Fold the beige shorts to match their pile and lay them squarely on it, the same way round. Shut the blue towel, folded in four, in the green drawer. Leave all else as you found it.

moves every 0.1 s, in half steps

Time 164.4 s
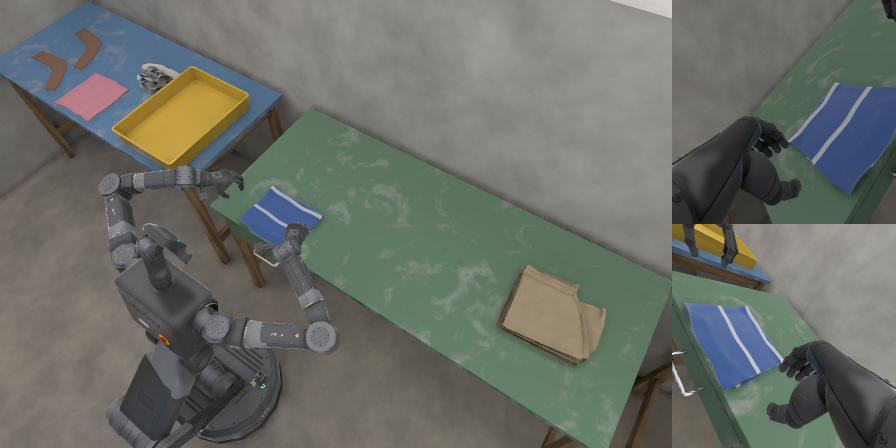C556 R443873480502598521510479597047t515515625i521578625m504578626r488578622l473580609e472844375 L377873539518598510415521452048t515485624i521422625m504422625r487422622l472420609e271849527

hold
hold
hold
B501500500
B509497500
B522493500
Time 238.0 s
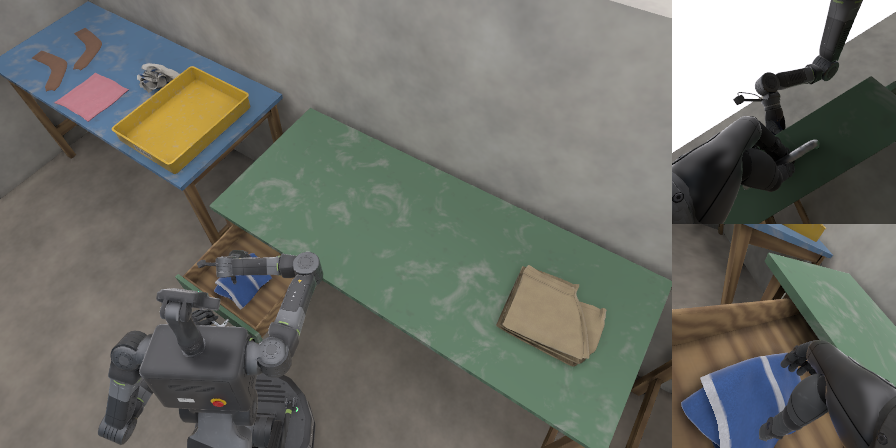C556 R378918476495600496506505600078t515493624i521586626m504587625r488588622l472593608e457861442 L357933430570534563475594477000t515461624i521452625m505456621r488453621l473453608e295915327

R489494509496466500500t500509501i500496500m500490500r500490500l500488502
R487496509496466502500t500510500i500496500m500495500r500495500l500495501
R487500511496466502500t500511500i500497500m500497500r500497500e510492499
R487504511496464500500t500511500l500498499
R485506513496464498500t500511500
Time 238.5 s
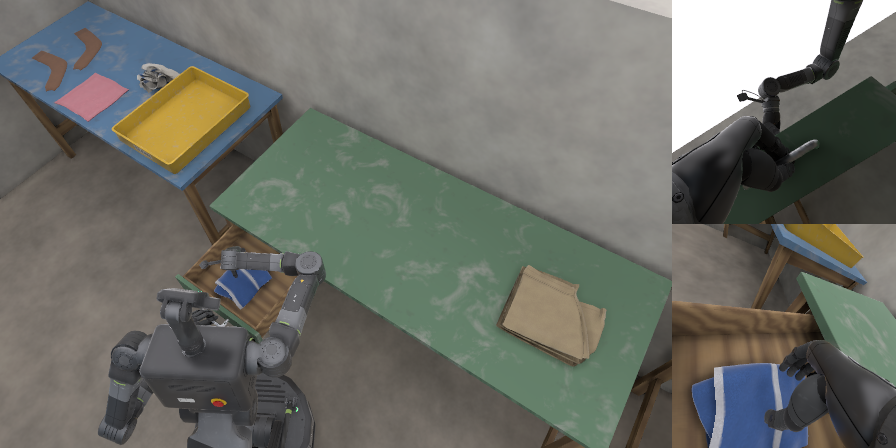C556 R375918478498600491477508597056t515508625i521579626m504579625r488580622l473583609e460859442 L357933430570534563475594477000t515461624i521452625m505456621r488453621l473453608e295916327

R485510513494466498500t501509500i500494499m500497499l500496500
R483512511494466498500t500501500i500499500m500499500l500499500 Lt502468484i497522488m500503499
R483514511494466498500t500501500
R483512511494466498500t500501500
R485512513494466498500m500501500
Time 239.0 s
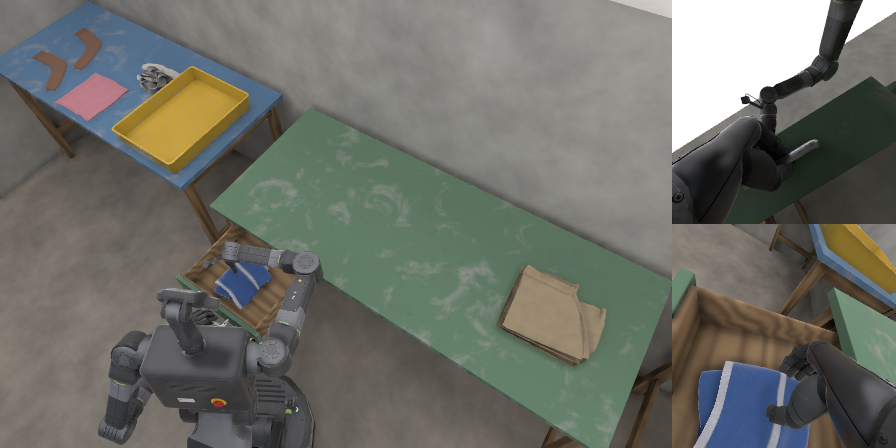C556 R371921481504599485450514585049t515514625i521578626m504578625r488580622l473581609e457860442 L357933430570534563475594477000t515461624i521452625m505456621r488453621l473453608e295916327

R483512513494464496500i500501500
R483514511494464496500e476502505
R485516511494466498500e474504505
R487520509494474498500
R492524508496484498500
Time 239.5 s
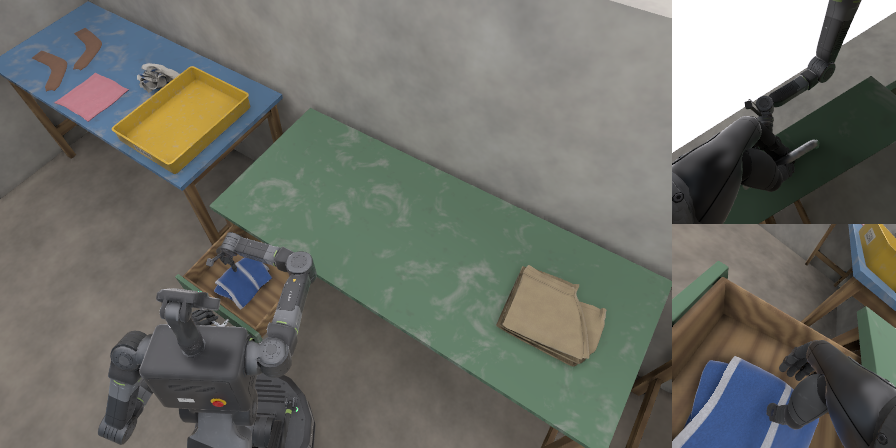C556 R368926484511598482430521568049t515515625i521579626m504579625r488580622l473581609e451861444 L357933430570534563475594477000t515461624i521452625m505456621r488453621l473453608e295915327

R492526504498492500500
R496524504 L500498500
R498516502
hold
hold
hold
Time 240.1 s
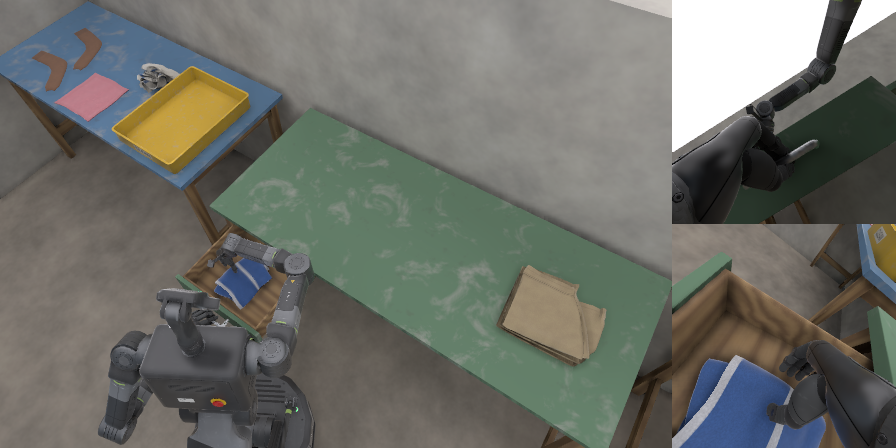C556 R367930485511598482428521567049t515515625i521579626m504579625r488580622l473581609e449864444 L357933430570534563475594477000t515461624i521452625m505456621r488453621l473453608e295915327

R500506498
R500514500 Li497521489
R500524500
R500528500 Ll500503499
R500530500
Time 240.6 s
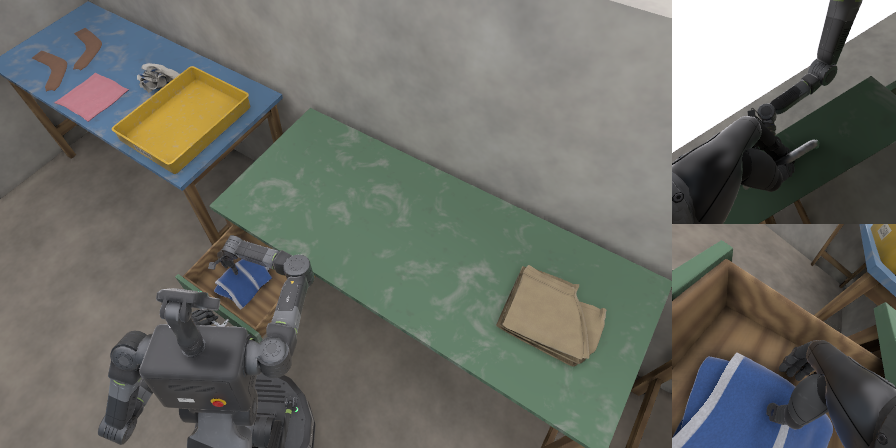C556 R367935485511598482428521567049t515515625i521579626m504579625r488580622l473581609e448867443 L357933430570534563475594477000t515461623i521452625m505456621r488453621l473454608e295915327

R500528500 Li497522488
R500522500
R498516500
Lt502467483i497521489
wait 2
Rt500505500i500495500m500496501r500495500l500495500
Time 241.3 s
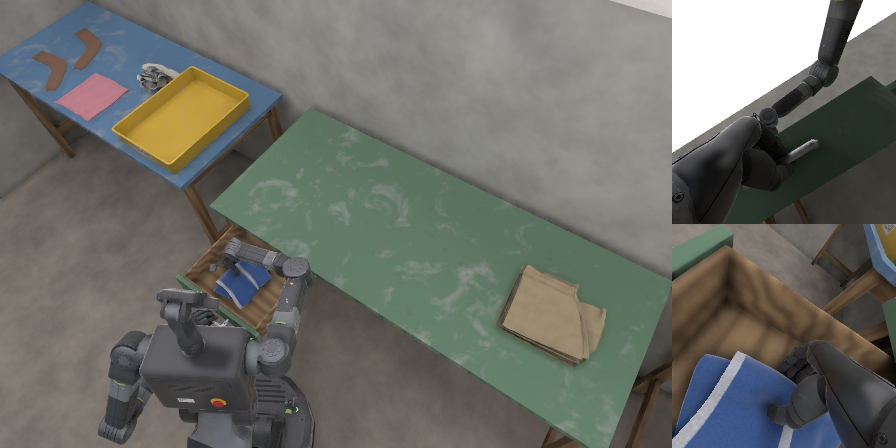C556 R367938485511598482428521567049t515514625i521578626m504578625r488580622l473581609e447870443 L357933430570534563475594477000t515461623i521452625m505456621r488453621l473454608e295915327

hold
Rt500505500i500494500m500495500r500495500l500495500
Rt500505500i500494500m500495500r500495500l500495500
Rt500505500i500494500m500495500r500495500l500495500
Rt500505500i500494500m500495500r500495500l500495500
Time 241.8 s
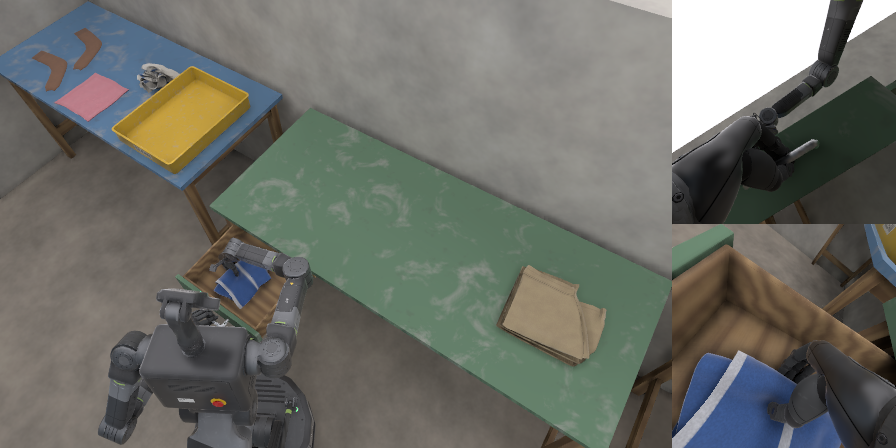C556 R367939485512598482428521567038t515517625i521569626m504571625r488572622l473573609e447870443 L357933430570534563475594477000t515461623i521452625m505456621r488453621l473454608e295915327

Rt500506500i500494500m500495500r500495500l500495500
Rt500507500i500494500m500495500r500495500l500495500
Rt500508500i500494500m500495500r500494500l500495500
Rt500509499i500494500m500495500r500494500l500495500
Rt501504499i500493500m500495500r500494500l500495500
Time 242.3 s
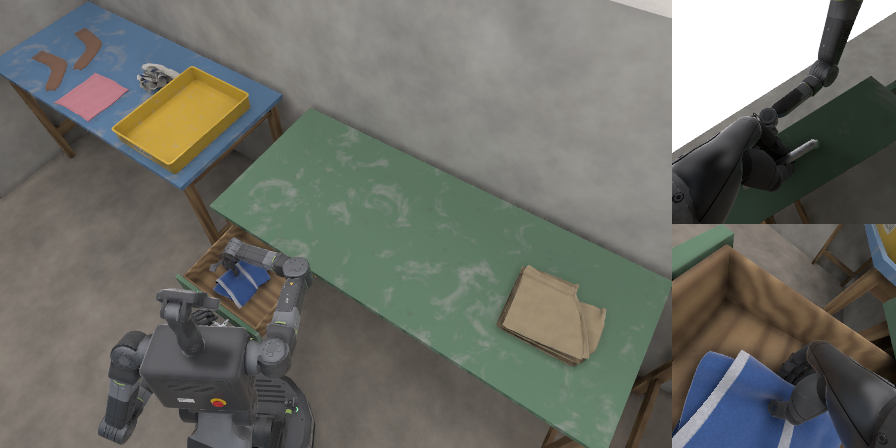C556 R367938485512598482428521567027t514520625i521561626m504564626r488563622l472566609e447870443 L357933430570534563475594477000t515461623i521452625m505456621r488453621l473454608e295915327

Ri500493499m500495500r500494500l500495500 Lt502468484
Ri500492499m500494499r500494500l500495500
Ri500492499m500494499r500494500l500495500
Ri500493499m500494499r500494500l500495500
Ri500492498m500495500r500494499l500495500
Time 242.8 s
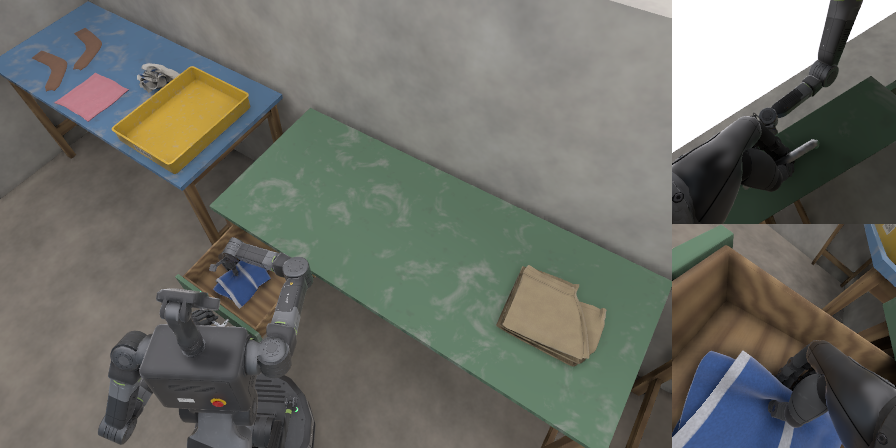C556 R367938485511598482428521567021t515519625i522555627m504556625r488555622l472558609e447870443 L357933430570534563475594477000t515461623i521452625m505456621r488453621l473454608e295915327

Ri499492498m500495500r500494499l500495500
R502502498i499497499m500495500r500494499l500495500
Rm500494499l500494500
Rm500494499r500497500
Rt501516498i500493498m500497498
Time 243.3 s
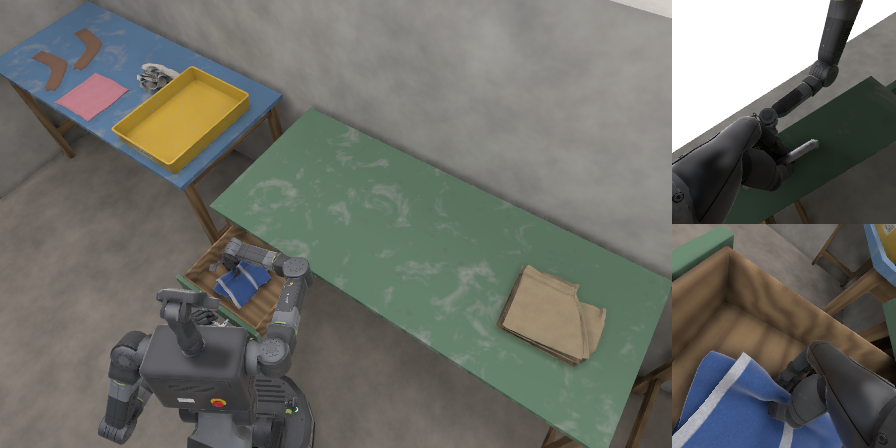C556 R367938485511598482428521567019t514517625i521551626m504551626r488548622l472551610e447870443 L357933430570534563475594477000t515461623i521452625m505456621r488453621l473454608e295915327

Rt503533492i499485494m500494496
Rt505547483i497478489m501490494l501500500
Rt507548479i495476487m501487493
Rt507544480i493481489m501488494
Ri495478488m500488494
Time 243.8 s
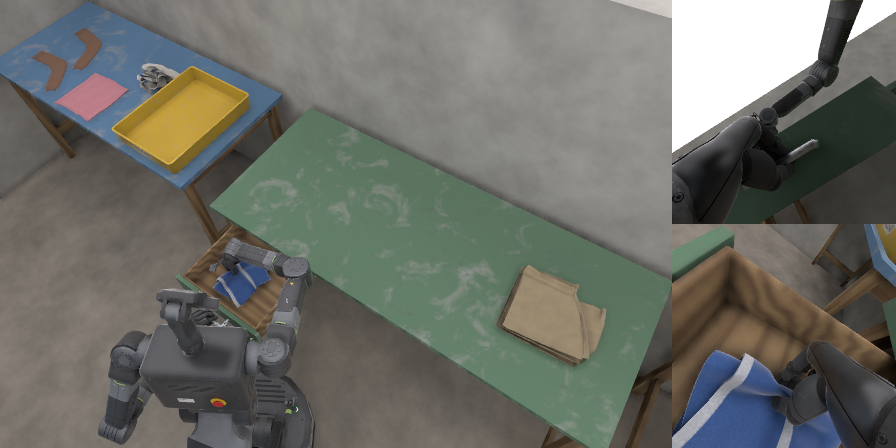C556 R367938485511598482428521567006t512527624i522547625m505548624r487548622l472549609e447870443 L357933430570534563475594477000t515461623i521452625m505456621r488453621l473454608e295915327

Rt508544480m500487494
R502500500
hold
Rt508545479
hold
hold
hold
hold
R502500500
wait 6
R500500500
hold
hold
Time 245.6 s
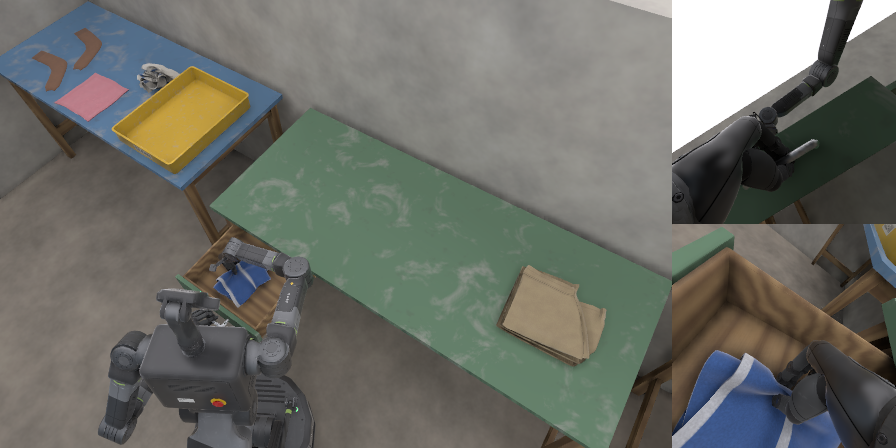C556 R367938485511598482428521567005t513528624i522548625m505548626r487549623l473549610e447869443 L357933430570534563475594477000t515461623i521452625m505456621r488453621l473454608e295915327

R500488502502500500500
R500476502504498502500
R500466502504498504500e512480503
R500464500504498506500e514478503
R498460500504498506500
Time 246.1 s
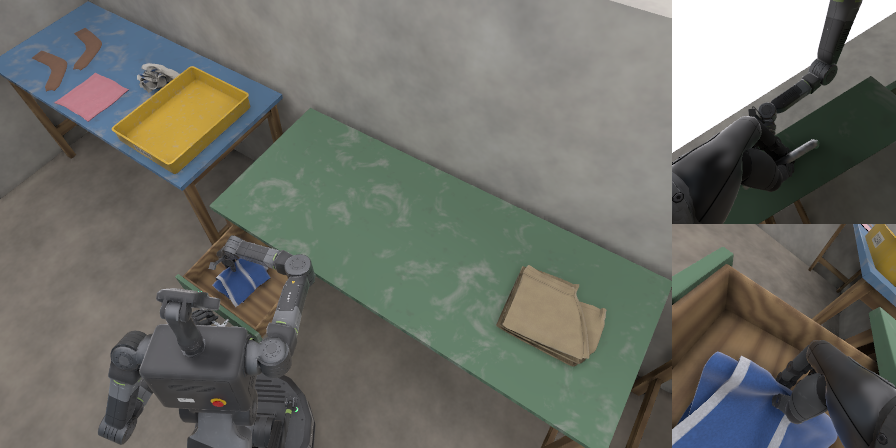C556 R367932485509598485427517566005t513528624i522548625m505549626r487549623l473549609e449866443 L357933430570534563475594477000t515461623i521452625m505456621r488453621l473454608e295915327

R498458500506498506500
R496454502506498506500
R496454504506498504500 Li497521489
R494456504504496504500m500486492
R492456506506496506500
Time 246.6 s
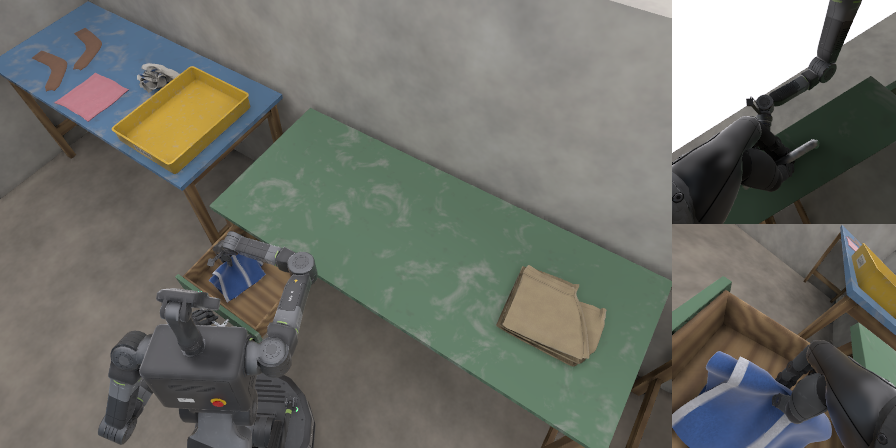C556 R365921486505599489425511565005t513528624i522549625m505549626r487549623l473549609e452862443 L357933430570534563475594477000t515461623i521452625m505456621r488453621l473454608e295915327

R490456507506496506500
R487456509506496506500
R485458509506496504500
R485460509506496504500
R483458511506496504500e492478504
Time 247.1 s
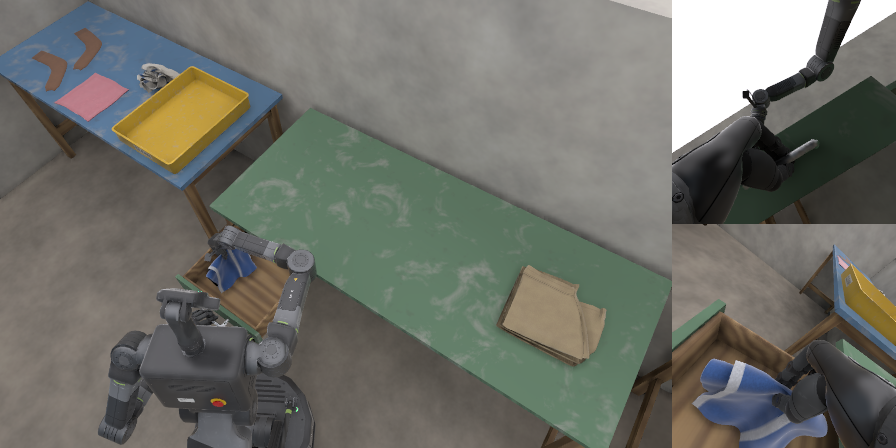C556 R362911489500600495422504563005t513529624i522549625m505549626r487549623l473549609e452859444 L357933430570534563475594477000t515461623i521452625m505456621r488453621l473454608e295915327

R483460511506496504500
R481462513504498504500
R481466513504498504500
R481472513
R481474513
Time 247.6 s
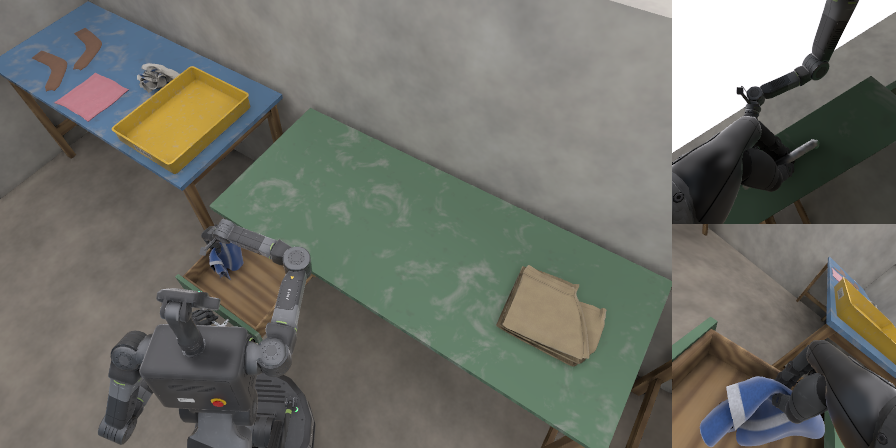C556 R357903492498600497421500561005t513529624i522549625m505549626r487549623l473549609e449855445 L357933430570534563475594477000t515461623i521452625m505456621r488453621l473454608e295916327

R483478511
R487482509
R492488506
hold
hold
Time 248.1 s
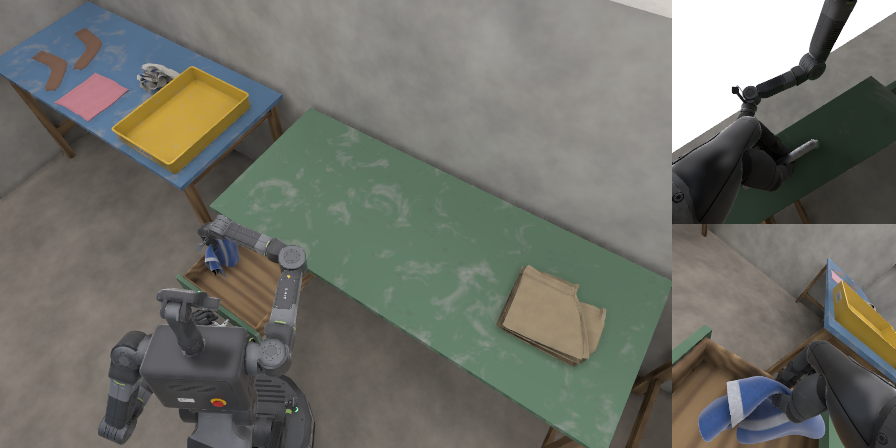C556 R354900494498600497421500561005t513529624i522549625m505549626r487549623l473549609e445853445 L357933430570534563475594477000t515461623i521452625m505456621r488453621l473454608e295916327

hold
hold
hold
R502500498
hold
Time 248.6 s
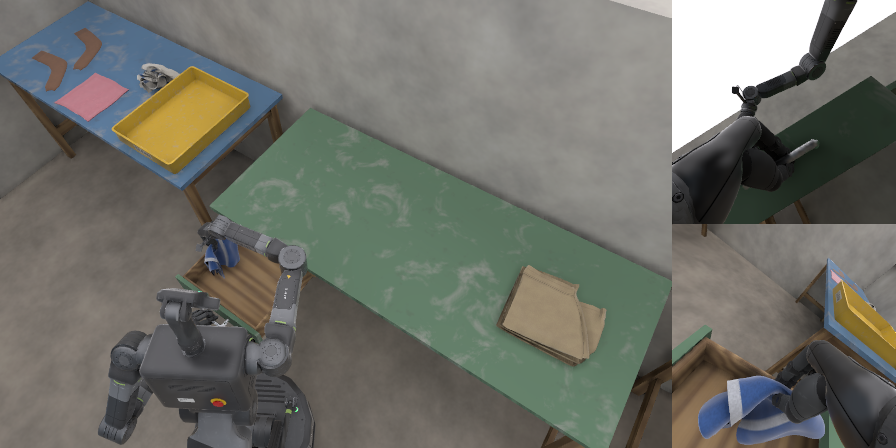C556 R355900494498600498421500561005t513529624i522549625m505549626r487549623l473549609e445853445 L357933430570534563475594477000t515461623i521452625m505456621r488453621l473454608e295916327

R502500500
hold
hold
hold
hold
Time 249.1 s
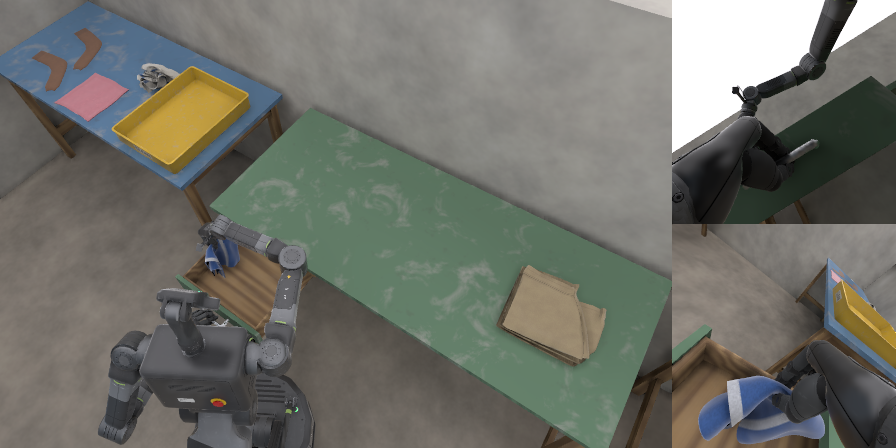C556 R355900494498600497421500561005t513529624i522549625m505549626r487549623l473549609e445853445 L357933430570534563475594477000t515461623i521452625m505456621r488453621l473454608e295916327

hold
hold
hold
hold
hold
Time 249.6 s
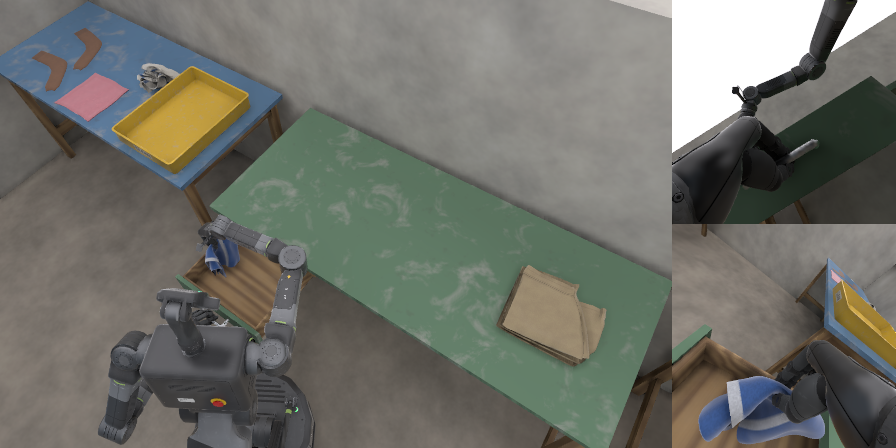C556 R355900494498600497421500561005t513529624i522549625m505549626r487549623l473549609e445853445 L357933430570534563475594477000t515461623i521452625m505456621r488453621l473454608e295916327

hold
hold
Lt501468484
hold
Li497520490
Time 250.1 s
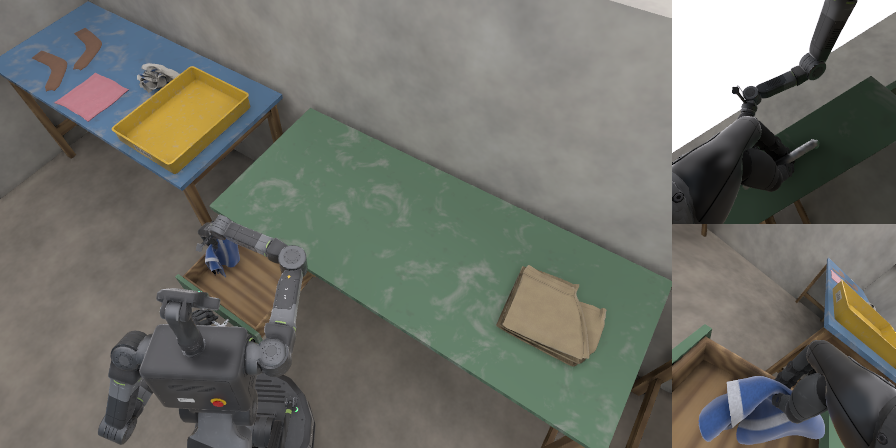C556 R355900494498600497421500561005t513529624i522549625m505549626r487549623l473549609e445853445 L357933430570534563475594477000t515461623i521452625m505456621r488453621l473454608e295916327

hold
hold
hold
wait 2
R506506494
R511512491502500502500
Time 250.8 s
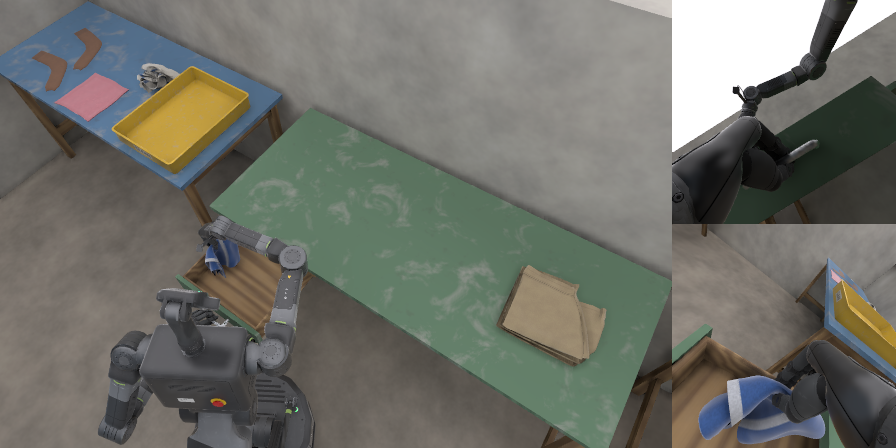C556 R355901493498600498421500561005t513529624i522549625m505549626r487549623l473549609e445854445 L357933430570534563475594477000t515461623i522451625m505456621r488453621l473454608e295916327

R515518489
R519520489504500504500
R519522485504500504500
R523524483504500506500
R523520481504500506500e539510490
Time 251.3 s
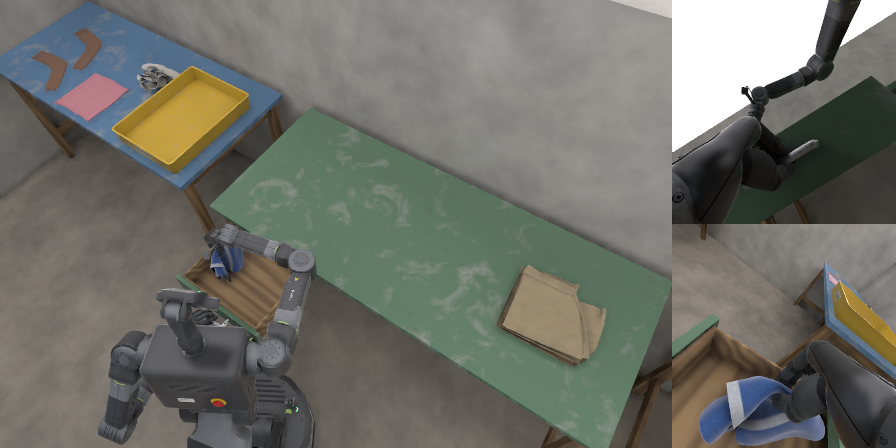C556 R359905491494600500421495561005t513529624i522550625m505549626r487549623l473549609e453857444 L357933430570534563475594477000t515461623i522451625m505456621r488453621l473454608e295916327

R527520481504500506500
R529516479504500504500
R529516477504500504500
R529514477504500504500
R529512479504500506500
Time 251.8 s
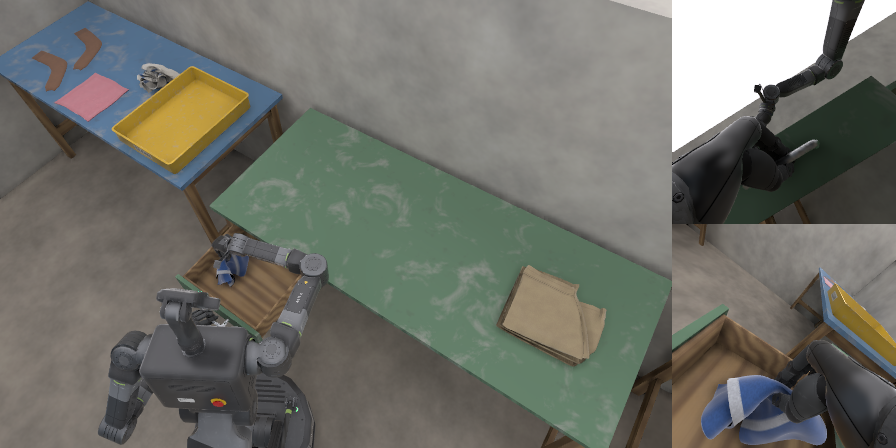C556 R366910485489599504421489561005t513529624i522550626m505549626r487549623l473549609e463860441 L357933430570534563475594477000t515461623i522451625m505456621r488453621l473454608e295915327

R529514479
R529514479504500504500
R529514479504500504500
R529516477504500506500
R529516477504500506500
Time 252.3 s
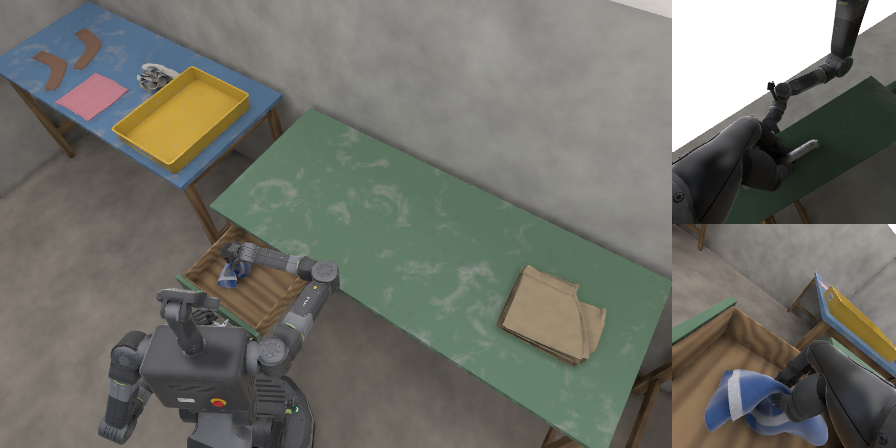C556 R373914480485599507422484560005t513530624i522550626m505549627r487549623l473549609e472864436 L357933430570534563475594477000t515461623i522451625m505456621r488453621l473454608e295915327

R527516479504500504500
R527516479504500504500e533508480
R527514481504500504500
R525514481504500504500
R521512483502500504500
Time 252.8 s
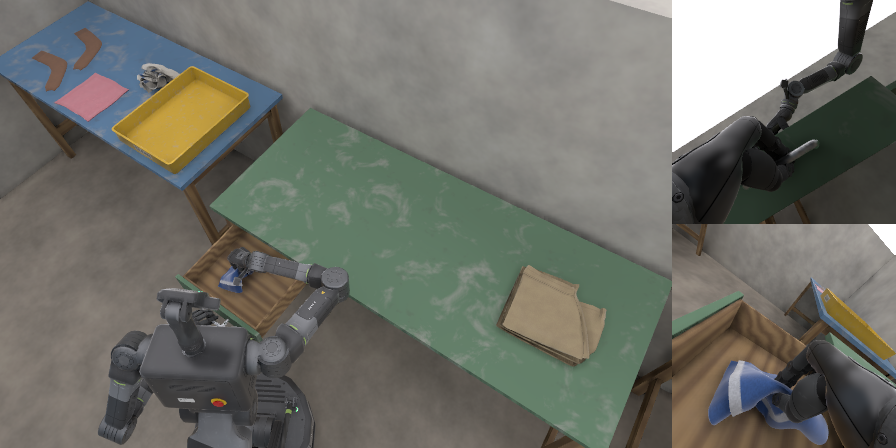C556 R380918476481598510423479560005t513530624i522550626m505549627r487549623l473549609e480867431 L357933430570534563475594477000t515461623i522451625m505456621r488453621l473454608e295916327

R517510487502500504500
R515506491
R508504494
hold
hold
hold
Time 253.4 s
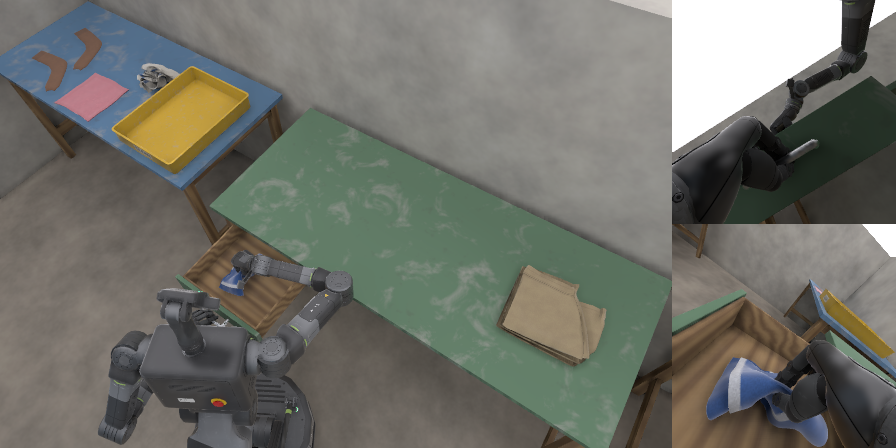C556 R382919474480597511423478560005t513530624i522550626m505550627r487549623l473549609e484869428 L357933430570534563475594477000t515461623i522451625m505456621r488453621l473454608e295916327

R504504496502500500500
R510508493502500502500
R515512489
R517514489502500504500
R517518487504500504500
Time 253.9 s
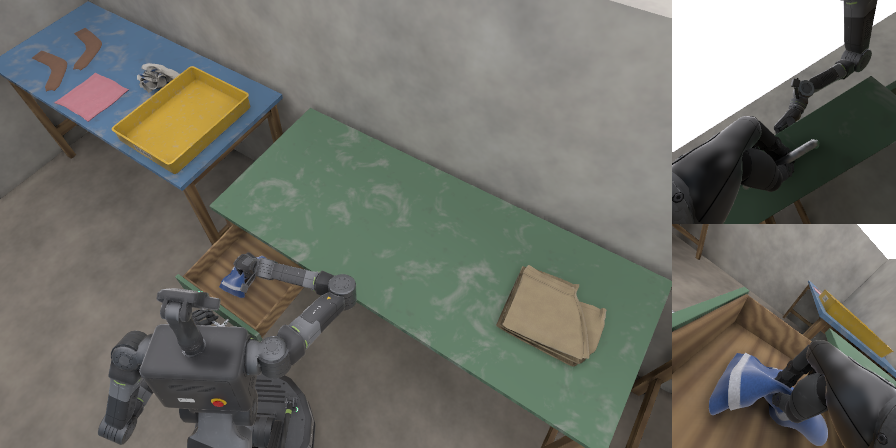C556 R385922472478597512423475559005t513530624i522550626m505550627r487549623l473549609e486871425 L357933430570534563475594477000t515461623i522451625m505456621r488453621l473454608e295916327

R519518487504500504500
R519518485504500504500
R519518485
R519520485502500504500
R521520487504500504500
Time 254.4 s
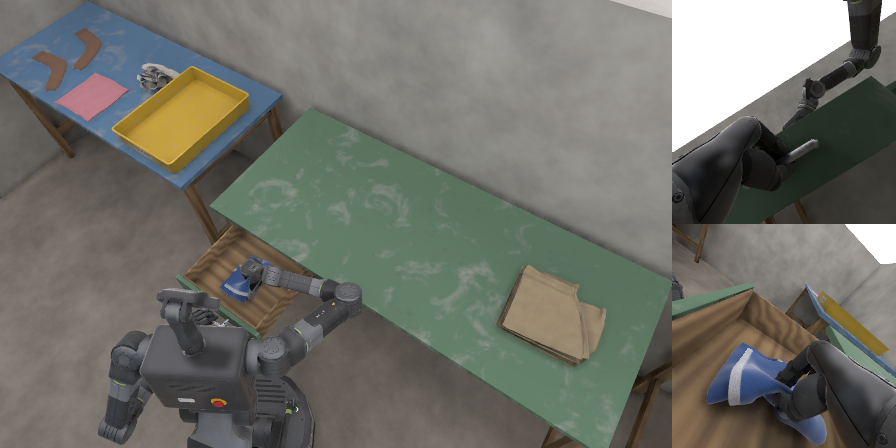C556 R389926469475596515424471559005t513530624i522550626m505550627r487549623l473549609e491875419 L357933430570534563475594477000t515461623i522451625m505456621r488453621l473454608e295916327

R519522487504500504500
R519520485504500504500
R517522485
R517520487502502504500
R515520491502502504500
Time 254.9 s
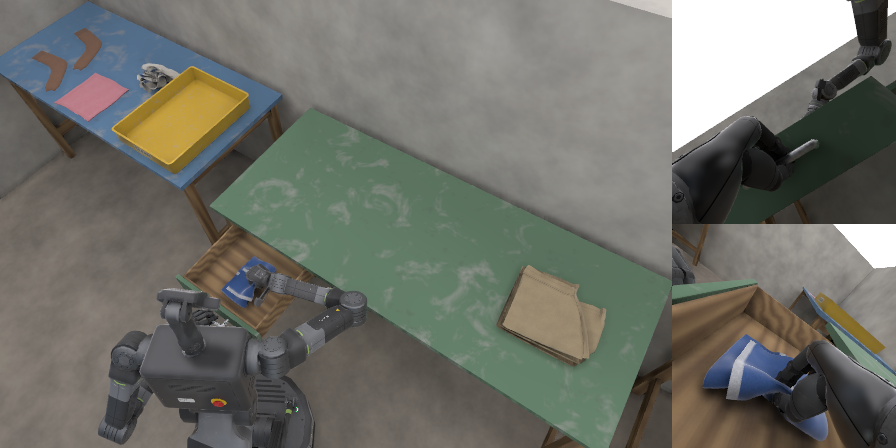C556 R393932466472595517425468558005t513530624i522551626m505550627r487549623l473549609e495878413 L357933430570534563475594477000t515461623i522451625m505456621r488453621l473454608e295916327

R515518491504500504500
R512514493
R508510494
R504506496
hold
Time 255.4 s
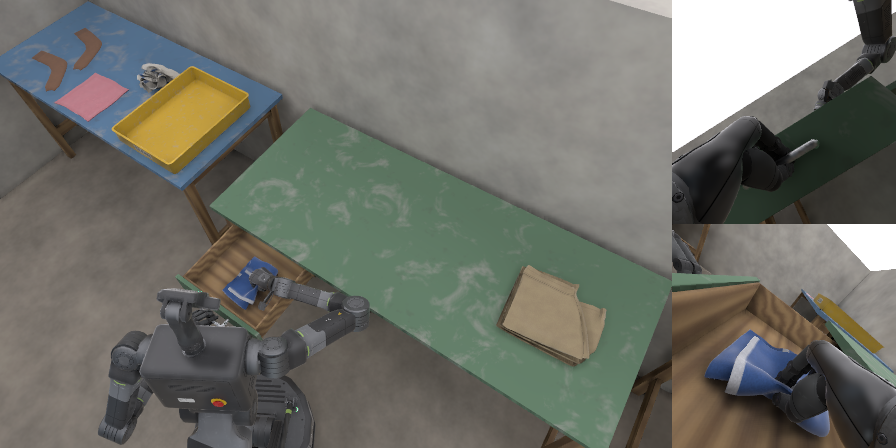C556 R395934464471594518426466557005t513530624i522551626m505550627r487549623l473549609e497880410 L357933430570534563475594477000t515461623i522451625m505456621r488453621l473454608e295916327

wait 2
R498500502502500502500
R496502504
R492504508504500504500
R487502509504500506500
R487504509506500508500
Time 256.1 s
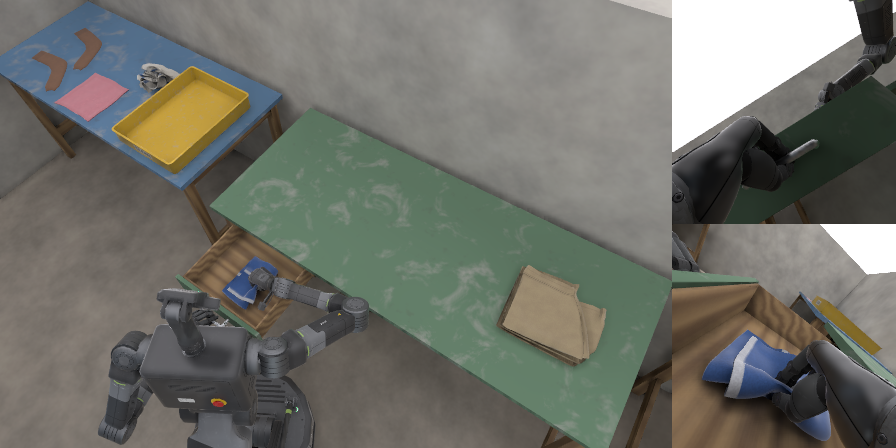C556 R394935465469593520426463557005t513530624i522551626m505550627r487549623l473549609e496882410 L357933430570534563475594477000t515461623i522451625m505456621r488453621l473454608e295916327

R485504509506502508500
R487504509506502506500
R488504507504500506500
R492504506504500504500
R494504504
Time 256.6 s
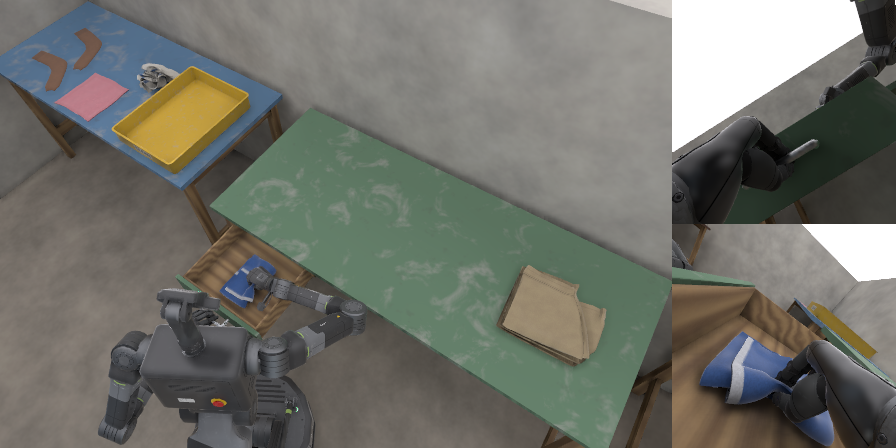C556 R391936468464590524429457555005t513530624i522551626m505550627r487549623l473549609e494887409 L357933430570534563475594477000t515461623i522451625m505456621r488453621l473454608e295916327

R496502502502500502500
R498502502
Lt502468484
hold
hold
R500498500t506537483i496478489m500489493r500500499l499502500
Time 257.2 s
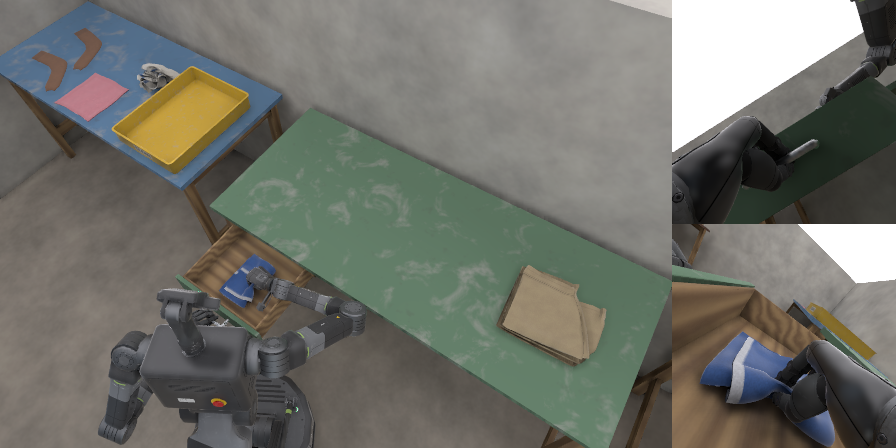C556 R391936468463590524429456555005t513530624i522551626m505550627r487549623l473549609e494888408 L357933430570534563475594477000t515461623i522451625m505456621r488453621l473454608e295916327

R502496500t503519494i499497498m499504498r499511501l497511501
R502496500498500498500t502495500i500519501m500521499r499521501l498523501
R502496498t502485501i500525499m501521499r499528500l500525500
R502492498496500496500t502481501i498524497m502517498r501519498l501516499
R502492498496500496500i498513498m501512499r502509498l501509499
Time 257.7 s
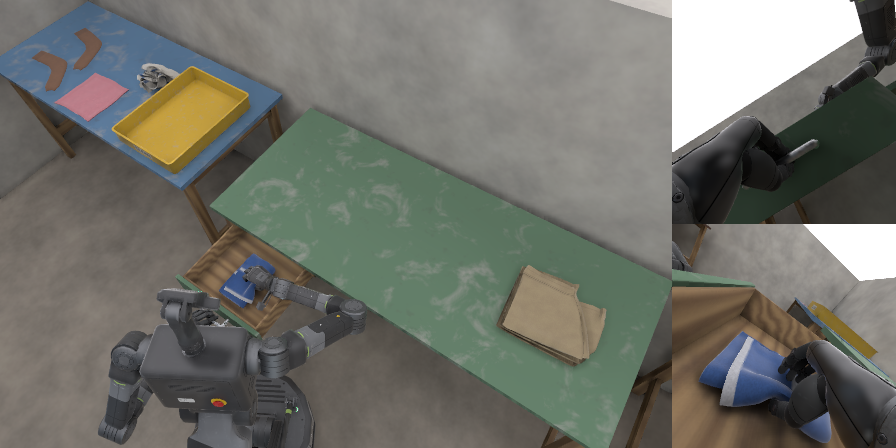C556 R391935468465591523428458556042t515517624i521577625m504573625r486577622l471575610e494886409 L357933430570534563475594477000t515461623i522451625m505456621r488453621l473454608e295916327

R502490498496500496500t500496500i499504500m501506500l501505499
R504492496498500496500i500499501
R504490496498500496500t500502500
R504488496496500496500l501501500
R506480496494500494500e505468512
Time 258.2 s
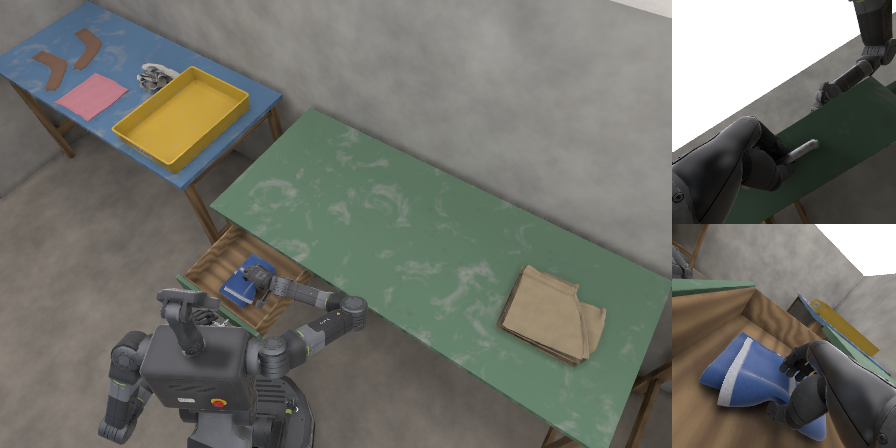C556 R392932467468593520427462557046t515516624i521578625m504578626r488578622l472580609e495883411 L357933430570534563475594477000t515461623i522451625m505456621r488453621l473454608e295916327

R506472496494500492500e505460516
R504462496493500490500
R502458496491502487500
R500454498489508487500
R498452500489514489500
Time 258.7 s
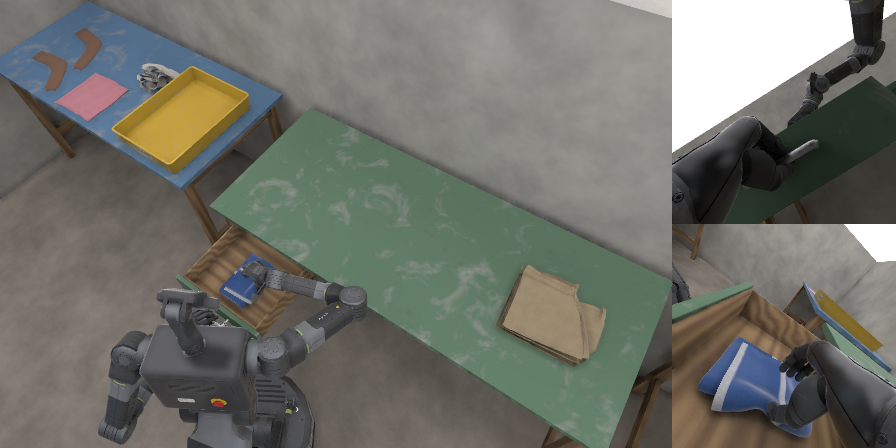C556 R394923466478596514426474562046t515517624i521577625m504578626r488578622l473580609e495873415 L357933430570534563475594477000t515461623i522451625m505456621r488453621l473454608e295916327

R496450504489520489500
R492452504491522489500
R490452505491522489500
R490456505491522489500
R490460507490524491500e470472534
